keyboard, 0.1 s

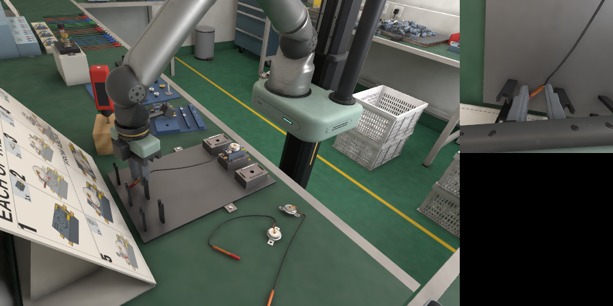R -173 460 504, 0 100 0, 78 0 -62, 22. Base. Camera 503, 5 60 80, 100 -8 0

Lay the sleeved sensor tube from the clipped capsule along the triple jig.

> r9
